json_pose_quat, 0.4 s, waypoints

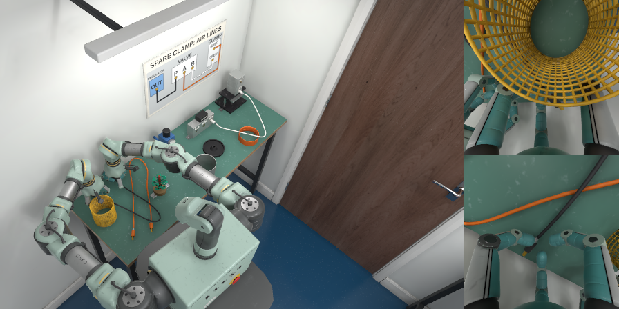R 639 -52 820, -1 0 -100, -26 97 0, 26, tips 0 -21 133, 18 11 133, -19 11 133. L 609 54 847, 3 -17 -99, -41 90 -17, 4, tips 0 15 133, 2 -3 133, -10 -6 131. Base. Camera -221 312 2188, 37 -51 -78, -68 -72 14
{"right": {"position": [0.639, -0.052, 0.820], "rotation": [0.003, 0.132, -0.991, -0.001], "gripper": 0.026, "thumb": [0.000, -0.021, 0.133], "index": [0.018, 0.011, 0.133], "middle": [-0.019, 0.011, 0.133]}, "left": {"position": [0.609, 0.054, 0.847], "rotation": [0.002, 0.208, -0.974, 0.086], "gripper": 0.004, "thumb": [0.000, 0.015, 0.133], "index": [0.002, -0.003, 0.133], "middle": [-0.010, -0.006, 0.131]}, "base": [0.000, 0.000, 0.000]}

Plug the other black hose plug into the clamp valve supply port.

{"right": {"position": [0.641, -0.053, 0.798], "rotation": [0.002, 0.135, -0.991, -0.002], "gripper": 0.027, "thumb": [0.000, -0.021, 0.132], "middle": [-0.019, 0.011, 0.132]}, "left": {"position": [0.608, 0.055, 0.848], "gripper": 0.000, "thumb": [0.000, 0.009, 0.129], "index": [-0.005, 0.003, 0.126], "middle": [-0.005, -0.003, 0.128]}}
